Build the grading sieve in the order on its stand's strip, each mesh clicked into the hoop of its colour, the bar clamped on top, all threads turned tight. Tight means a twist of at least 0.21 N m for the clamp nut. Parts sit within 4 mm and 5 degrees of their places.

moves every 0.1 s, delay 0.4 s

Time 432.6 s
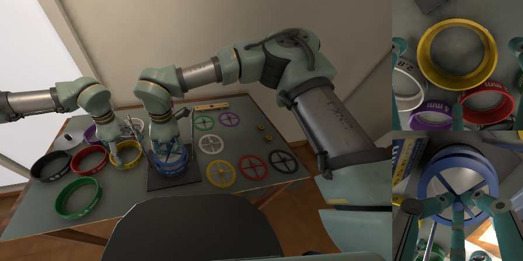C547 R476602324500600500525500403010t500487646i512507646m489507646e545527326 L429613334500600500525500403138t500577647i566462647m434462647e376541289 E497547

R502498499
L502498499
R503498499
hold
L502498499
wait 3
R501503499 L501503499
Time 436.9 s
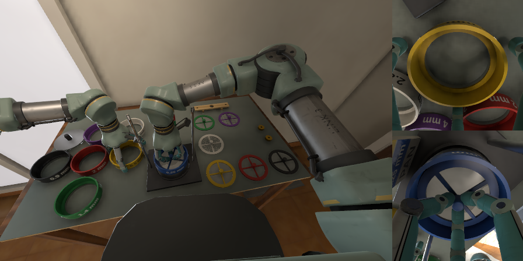C547 R477613324500600500525500403010t500487646i512507646m489507646e544534327 L429622334500600500525500403138t500577647i566462647m434462647e377545290 E497547

Rt500499500i501500500m499500500 Lt500489500
Rt500498500i502501500m498501500 Lt500492499i491505499m509505499
Rt500497499i502501499m497501499 Lt500501501i496502501m505503501
R501498499t500496500i503502500m497502500 Lt500492503i483509503m517510503
R501491499t500492500i506504500m494503500 Lt500481503i471516502m529516502
R501481499t500491501m495503501 Lt500477502i468517500m532517500
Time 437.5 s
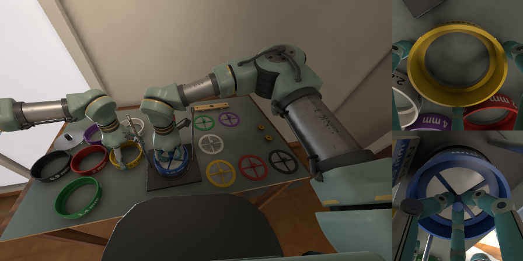C547 R477613324500600500525500403012t500487647i513507647m488507646e544535327 L429622334500600500525500403122t500568647i560466647m440466647e377545290 E497547

R501467499t500495500
R501455498t500499500 L501497499t500478501
R501443498 L501490499
R501435499m499500500 L501481499
R501430499 L501467499
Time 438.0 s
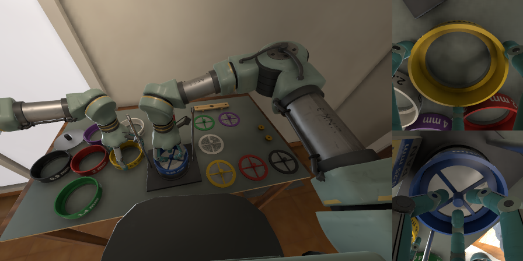C547 R477610324500600500525500403028t500477646i519511646m482511646e544533327 L429621334500600500525500403119t500568648i558467647m441467647e377545290 E497547

R501429499 L501455499
R501429498 L501443499
R502430498 L501435499
R504435498 L501431499
R508442497 L501430499
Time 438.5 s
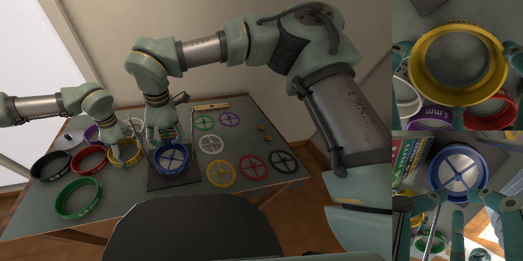C547 R477588324500600500525500403030t500477646i520512646m481511647e546518323 L429617334500600500525500403119t500568648i558467647m441467647e377543289 E497547

R515454496 L502429498
R524465495 L502429498
R535478493 L503429498
R546488491 L505431498
R556498489 L512436497
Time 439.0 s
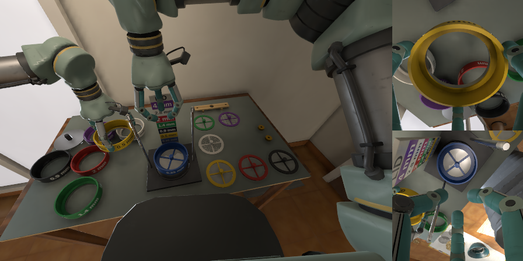C547 R478558324500600500525500403030t500477646i520512646m480511647e547502314 L429588334500600500525500403119t500568648i558467647m441467647e377529286 E497547

R563507488 L520442495
R565518488 L531448493
R563528489 L541454491m531518499
R556538490 L550459489
R548546491 L556463488
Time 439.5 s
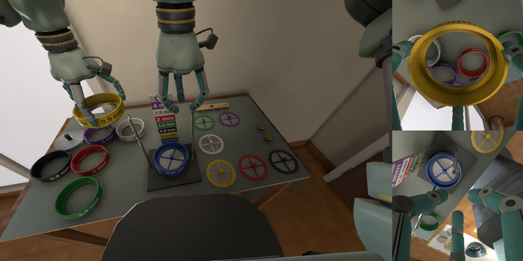C547 R495551321500600500525500403030t500477646i520512646m480511647e562496311 L431560333500600500525500403119t500568648i558467647m441467647e382513283 E497547

R537554492 L559469487
R528560493 L560475487
R517565495 L555485487
R509567497 L548494489
R503568498 L539506491
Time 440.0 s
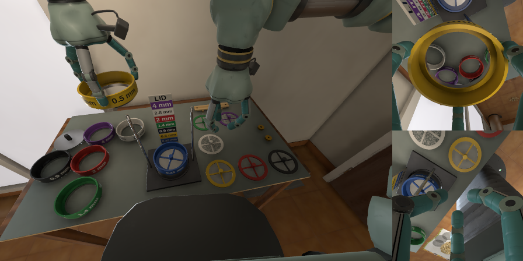C547 R517564318500600500525500403030t500477646i520512646m480511647e586504310 L447543330500600500525500403119t500568648i558467647m441467647e394500286 E497547

R501567498 L531518492
R499561498 L524533493
R499552498 L518546495
R499539498 L511557496
R500527499 L506563497
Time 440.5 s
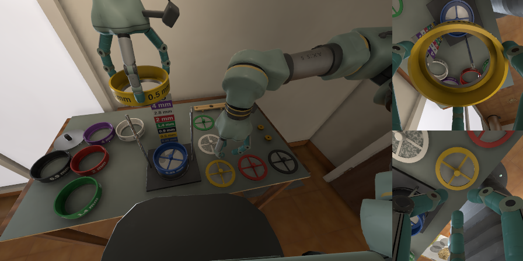C547 R524594317500600500525500403030t500477646i520512646m480511647e593521315 L470538326499600500525500403119t500568648i558467647m441467647e409495293 E497547

R500515499 L502566498
L500567498
L499567498
L500565498
L500559498
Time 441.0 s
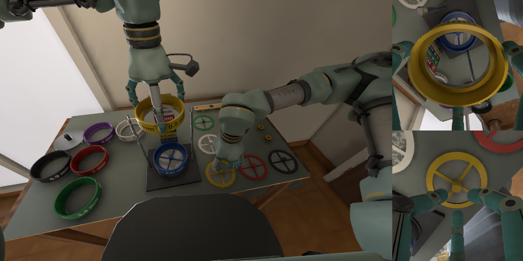C547 R524613316500600499525499403030t500477646i520512646m480511647e592535320 L477557325499600500525500403119t500568648i558467647m441467647e411505302 E497547

L500551498
L500538498
L500526499
L500514499
hold
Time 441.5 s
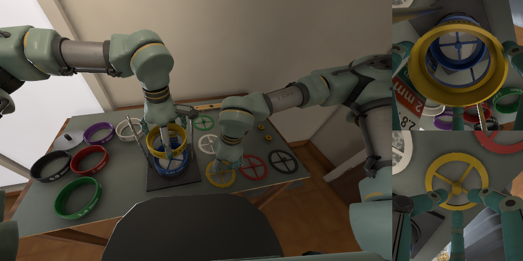C547 R524614316500600500525500403030t500477646i520512646m480511647e592537320 L477588324500600500525500403119t500568648i558467647m441467647e409523309 E497547

hold
hold
Lt500479501i469518499m532518499
hold
hold
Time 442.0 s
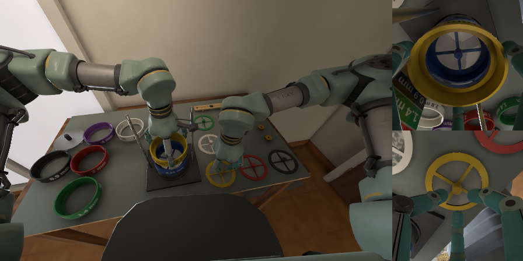C547 R524614316500600500525500403030t500477646i520512646m480511647e592537320 L477597324500600500525500403119t500568648i558467647m441467647e408530312 E497547

R499499499 L499498499
R498499499
hold
L499499499
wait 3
R500506499 L500503498
R500513499e498505502 L500508498
R500521499e495512504 L499511498
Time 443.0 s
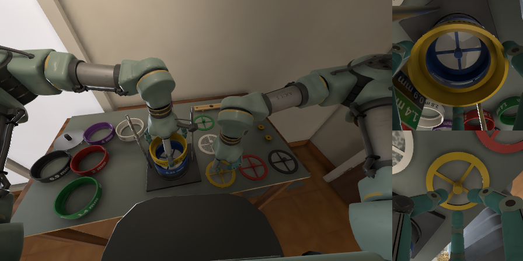C547 R524614316500600500525500403030t500477646i520512646m480511647e591537320 L476598324500600500525500403119t500568648i558467647m441467647e408530311 E497547

R500525499 L499512499e500512503
R500523498 L500510499
R500519498 L500509499
R500510498 L500506499
L500505499
hold
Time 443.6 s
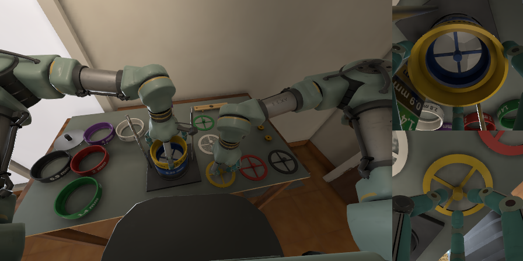C547 R524621316500600500525500403030t500477646i520512646m480511647e590540321 L476601324500600500525500403119t500568648i558467647m441467647e408533312 E497547

hold
hold
hold
hold
Rt500504500i497498500m504498500 L500500499500499500500t500490501i484509501m516509501
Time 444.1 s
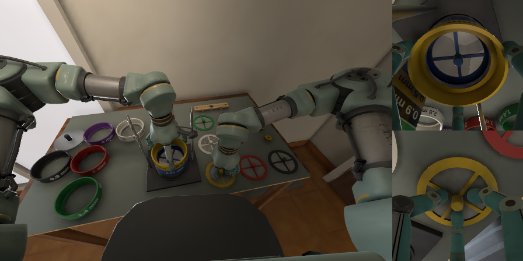C547 R524626316500600500525500403030t500477646i520512646m480511647e590544322 L476605324500600500525500403119t500568648i558467647m441467647e408536313 E497547

Lt500499500i500500501m500500501
Rt500504500i497498500m504498500 Lt500501500i501499500m499499500
Rt500504500i497498500m504498500 Lt500502500i502499500m498499500
Rt500504500i497498500m504498500 Lt500503500i502499500m497499500
Rt500504500i496498500m504497500 L500498499t500507500i506496500m494497500
Rt500504500i496498500m504497500 L500490498
Rt500504500i496498500m505497500 L500481498t500503499
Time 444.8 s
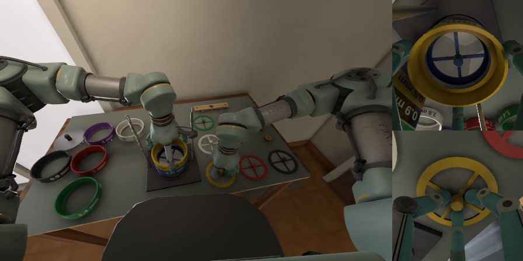C547 R524626316500600500525500403022t500481646i517510646m484509647e590544322 L476605324500600500526500403123t500570647i560466647m439466647e408536313 E497547

R500499499t500499500i496498500m500500499 L500468499i501499499m500499499
R500498499t500507496i491495495m510494494 L500456499
R500491499t500516492i482489488m520488487 L500445499m500499500
R500480499t500516492i482489488m521488487 L500437499
R499465499i484490489m519489488 L500432498
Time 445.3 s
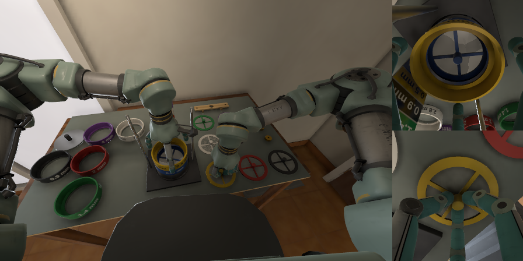C547 R524626316500600500525500403013t500486647i513508647m488507648e590544322 L476603324500600500525500403137t500577647i567462647m433463647e408534312 E497547

R499453499 L499431498
R497441499 L499432498
R496434500 L498436498
R494429500 L494445498
R494428500t500515492i482490488m519489487 L488456498500499500500
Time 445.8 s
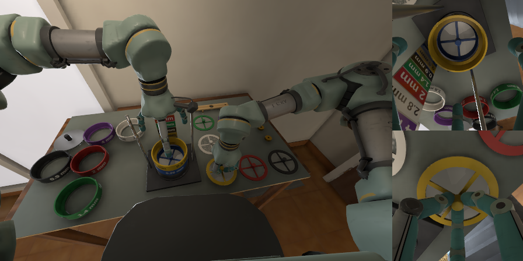C547 R524619316500600500525500403010t500487646i511507646m489506646e590540321 L476578324500600500526500403138t500577646i567462646m433462647e408520308 E497547

R493427499t500517490i480488486m522487485e497454483 L479470498500497500500
R493427500t500519489i478487484m524486483 L471481498500496500500
R492427500t500520488i477486482m525485481 L461493498500495500500
R491428500 L451501497500493500500
R486432501i477486483 L443510497500492500500
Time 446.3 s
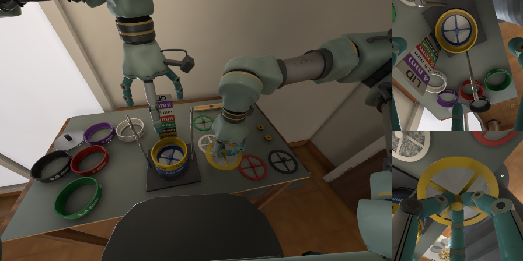C547 R522594317500600500525500403010t500487646i511507646m489506646e591523317 L474555324500600500526500403138t500577646i567462646m433462647e409504300 E497547

R479438502 L439517497500491501500
R469448504 L437524497500491501500
R461458505 L438528497500491501500
R451470507 L440532497500491500500
R442480509 L442534497500491500500
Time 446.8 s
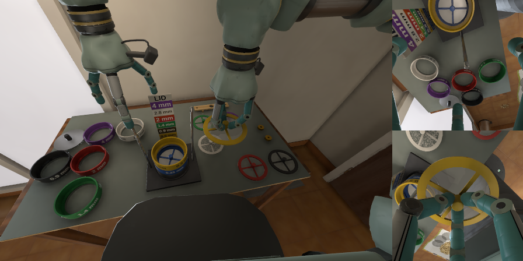C547 R518561317500600500525500403010t500487646i511507646m489506646e588505309 L455553324501600500535500406138t500577646i567462646m433462647e396505292 E497547

R437491510 L443535496500491500500
R438500510t500514492i483490489m519489488 L443535496500491501500
R446510509t500515492m519489487 L443535497500490501500
R457520507t500517490i480488486m522488485 L444535497500491501500
R469531505t500514492i484490489m518490488 L444535497500491500500
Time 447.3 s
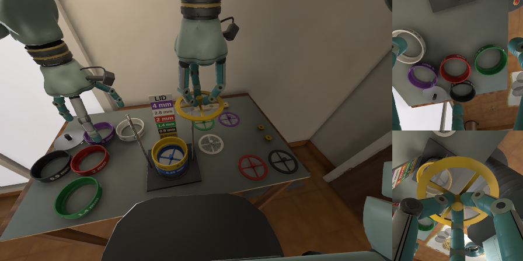C547 R502547320500600499525499403010t500487646i511507646m489506646e571494308 L432564323500600500546499411138t500577646i567462646m433462647e378515280 E497547

R479541503t500514493 L444535497500491501500
R489553501 L444535497501491501500
R496562500 L443535497501491501500
R500568499 L443536497500491500500
R501568499 L443535497500491500500
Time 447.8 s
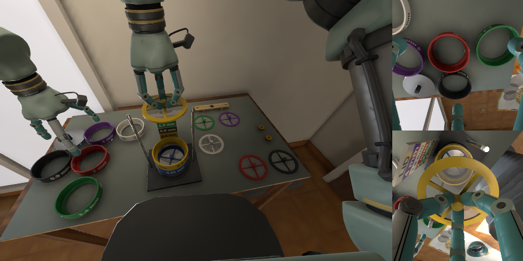C547 R480552324501600499525499403010t500487646i511507646m489506646e549497311 L408580322501600499557499418138t500577646i567462646m433462647e366528266 E497547

R501562498 L444535496500491501500
R501554498t500515492i482490489m519488488 L445534497501491501500
R501541498t500514492i483490489m517489488 L452532497501492501500
R502529498 L460530497500493501500
R502515499 L474524498
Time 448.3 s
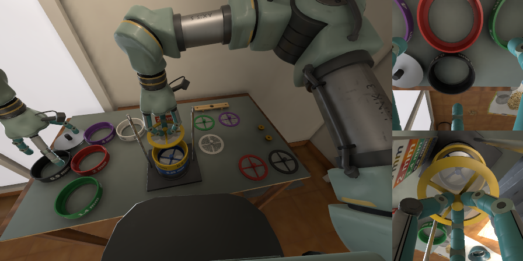C547 R477580325500600500525500403010t500487646i512507646m489506646e547512320 L381597321501600499569499427138t500577646i567462646m433462647e359539255 E497547

R502506499 L485519498500497501500
L494511499
hold
hold
hold
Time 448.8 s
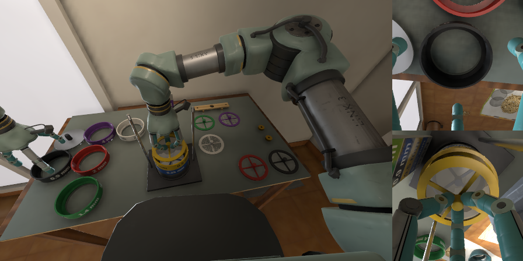C547 R477595324500600500525500403010t500487646i512507646m489506646e546523324 L364610320500600499575499434138t500577646i567462646m433462647e358545250 E497547

hold
hold
L502498499
R502498499 L503497499
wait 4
R501504498 L501504499
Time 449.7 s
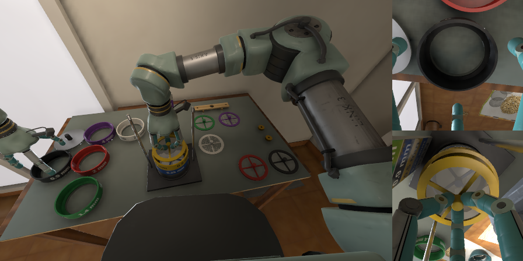C547 R477596325500600500525500403010t500487646i512507646m489506646e546523325 L362613320500600500576500435138t500577646i567462646m433462647e358546250 E497547

R501509498 L501509499
R502513498 L500516499
R502514498 L500519499
R501515498 L500517499
R501515498 L501513498
R501514499 L501507499
